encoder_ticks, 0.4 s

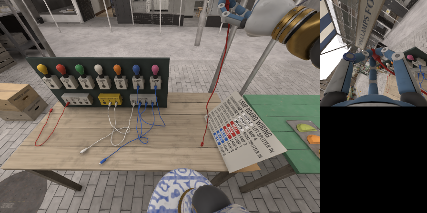R joints -18 -30 -34 107 79 45 93, 444 -28 739, 85 50 17, 14 9 -99, 12, tips 0 -11 146, 14 6 147, -14 6 146. Torso joints 568. Base. Head 0 46. Camera 21 151 774, 70 0 -72, 0 -100 0
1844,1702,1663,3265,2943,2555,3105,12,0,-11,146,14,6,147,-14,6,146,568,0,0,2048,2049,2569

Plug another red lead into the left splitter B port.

1846,1701,1666,3267,2943,2552,3104,0,0,-10,145,8,5,145,-9,6,144,568,0,0,2048,2049,2569
